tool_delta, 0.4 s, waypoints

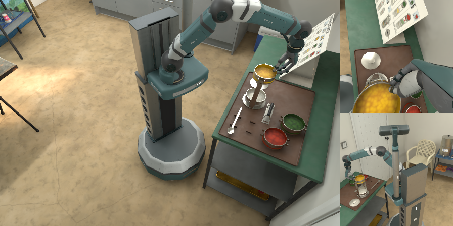R 511 807 879, -57 82 -7, 82 57 9, 2, tips 16 37 124, 21 54 125, 4 54 125. Base. Camera 1841, -3 79 61, 100 4 0

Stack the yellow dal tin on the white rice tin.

R501547567500500500498t502513496i499492497m501495498
